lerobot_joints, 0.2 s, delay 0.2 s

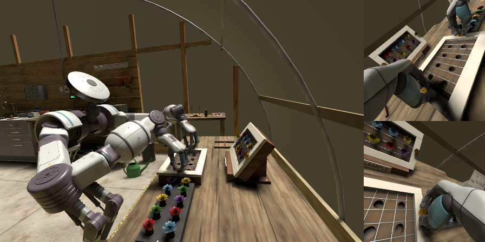R joints 108 46 -63 117 46 -108 84, 749 -194 82, 0 0 -100, 88 -48 0, 16, tips 21 39 152, 34 79 154, 9 74 152. L joints 112 51 -68 113 69 -71 30, 748 129 81, 0 0 -100, -85 52 0, 15, tips 22 -43 152, 34 -75 154, 8 -82 154. Torso joints 291. Base. Camera 950 -925 445, -22 96 -18, 98 21 -6
{"right_j1.pos": 108.2, "right_j2.pos": 45.5, "right_j3.pos": -62.6, "right_j4.pos": 116.6, "right_j5.pos": 46.4, "right_j6.pos": -108.5, "right_j7.pos": 83.5, "right_grip.pos": 14, "right_thumb_x.pos": 21.4, "right_thumb_y.pos": 39.4, "right_thumb_z.pos": 152.3, "right_index_x.pos": 33.9, "right_index_y.pos": 78.6, "right_index_z.pos": 154.4, "right_middle_x.pos": 8.7, "right_middle_y.pos": 74.1, "right_middle_z.pos": 152.1, "left_j1.pos": 112.5, "left_j2.pos": 51.0, "left_j3.pos": -67.7, "left_j4.pos": 113.4, "left_j5.pos": 69.2, "left_j6.pos": -71.5, "left_j7.pos": 29.6, "left_grip.pos": 13, "left_thumb_x.pos": 21.6, "left_thumb_y.pos": -42.6, "left_thumb_z.pos": 152.4, "left_index_x.pos": 33.7, "left_index_y.pos": -75.1, "left_index_z.pos": 154.2, "left_middle_x.pos": 8.3, "left_middle_y.pos": -81.6, "left_middle_z.pos": 154.1, "t1.pos": 291.2, "forward.pos": 0.0, "left.pos": 0.0, "turn_left.pos": 0.0}

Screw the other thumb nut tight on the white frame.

{"right_j1.pos": 108.2, "right_j2.pos": 45.6, "right_j3.pos": -62.6, "right_j4.pos": 116.6, "right_j5.pos": 46.4, "right_j6.pos": -108.4, "right_j7.pos": 83.5, "right_grip.pos": 0, "right_thumb_x.pos": 23.3, "right_thumb_y.pos": 55.0, "right_thumb_z.pos": 147.3, "right_index_x.pos": 31.9, "right_index_y.pos": 67.6, "right_index_z.pos": 151.4, "right_middle_x.pos": 8.7, "right_middle_y.pos": 70.1, "right_middle_z.pos": 151.1, "left_j1.pos": 110.7, "left_j2.pos": 49.0, "left_j3.pos": -64.1, "left_j4.pos": 103.1, "left_j5.pos": 93.6, "left_j6.pos": -70.6, "left_j7.pos": -16.6, "left_grip.pos": 0, "left_thumb_x.pos": 23.7, "left_thumb_y.pos": -68.7, "left_thumb_z.pos": 142.4, "left_index_x.pos": 31.2, "left_index_y.pos": -62.2, "left_index_z.pos": 149.7, "left_middle_x.pos": 8.3, "left_middle_y.pos": -67.5, "left_middle_z.pos": 148.8, "t1.pos": 291.2, "forward.pos": 0.0, "left.pos": 0.0, "turn_left.pos": 0.0}
